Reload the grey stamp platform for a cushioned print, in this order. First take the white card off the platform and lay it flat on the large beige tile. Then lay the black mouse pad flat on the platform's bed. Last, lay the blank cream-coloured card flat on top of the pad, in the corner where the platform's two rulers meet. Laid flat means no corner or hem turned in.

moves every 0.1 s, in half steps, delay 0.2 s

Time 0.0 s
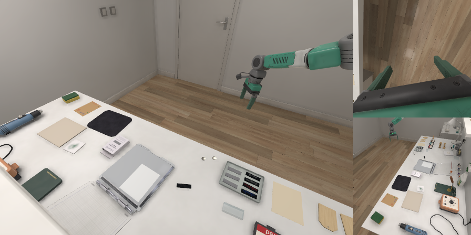C539 R599632448488599492498508600110e643536385

hold
B500498500
B500492500
B500484500
B500476500
B500469500
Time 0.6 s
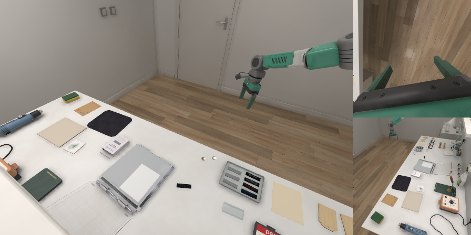C539 R596632450488599492498508600110e640536386

B500462500
B500455500
B500450500
B500445500
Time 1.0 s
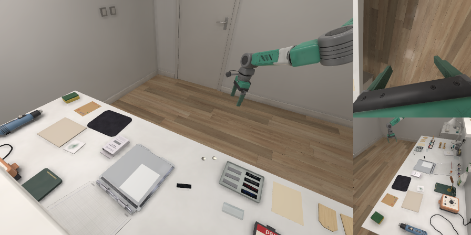C539 R582632457488599492498508600110e626536394

B499440500
B499435500
B500433500
B500431500
